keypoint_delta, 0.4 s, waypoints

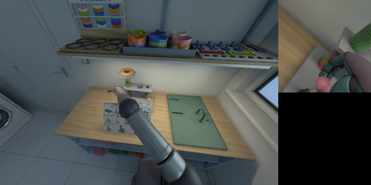R -173 718 689, 1 100 3, 7 -3 100, 26, tips 14 27 123, 24 68 125, 6 68 125, -10 43 56, -22 42 51. Base. Camera 864, 0 69 73, 100 0 0

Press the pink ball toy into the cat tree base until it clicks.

R500508499502500515500501485t503529489i498484495m500485495r500500500l501499501 B500500500
